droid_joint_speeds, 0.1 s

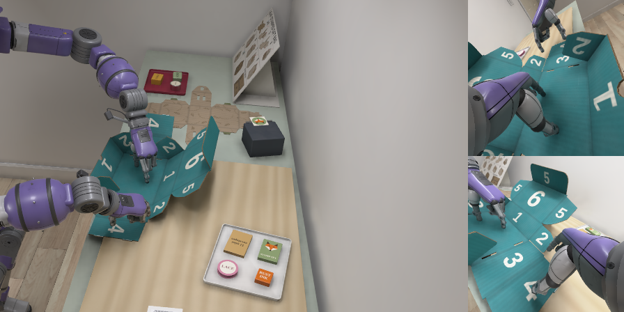R joints 68 48 -41 82 81 -56 -5, 585 -222 57, -6 31 -95, 91 41 8, 55, tips 15 -1 125, 15 94 125, 6 44 75, -10 40 66. L joints 103 29 -95 80 87 -41 -10, 575 16 35, 0 0 -100, -52 86 0, 47, tips 15 -5 125, 15 -91 126, 6 -44 73, -10 -40 64. Torso joints 444. Base. Camera 794 -1258 1038, 4 81 -58, 99 3 10

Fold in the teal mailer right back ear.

[0.45, -0.55, -0.04, -1.08, 0.06, -0.15, -0.60, 0.43, 0.000, 0.000, 0.000, 0.000, 0.000, 0.000, 0.000, 0.000, 0.000, 0.000, 0.000, 0.000, -0.01, 0.00, 0.01, -0.02, 0.02, 0.00, -0.03, 0.45, 0.000, 0.000, 0.000, 0.000, 0.000, 0.000, 0.000, 0.000, 0.000, 0.000, 0.000, 0.000, 0.000, 0.000, 0.000, 0.00]
